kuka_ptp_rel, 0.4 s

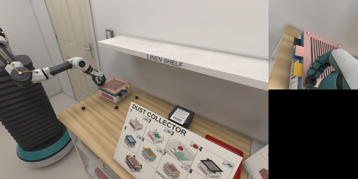R joints 7 52 91 44 -60 14, 475 -536 117, 0 0 -100, 98 -20 0, 16, tips 15 34 123, 24 65 125, 6 66 125, -10 40 61, -21 40 55. Torso joints 376. Base. Camera 80 -1375 647, 56 62 -55, 74 -67 -1

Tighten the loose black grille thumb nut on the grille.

PTP_REL {A1 10.33, A2 -16.60, A3 -4.38, A4 -36.68, A5 -22.01, A6 37.20}
GRIP(1.5)
SET_ring({ring_x 0.1, ring_y 0.5, ring_z -2.4})
SET_little({little_x -0.6, little_y -0.1, little_z -2.2})
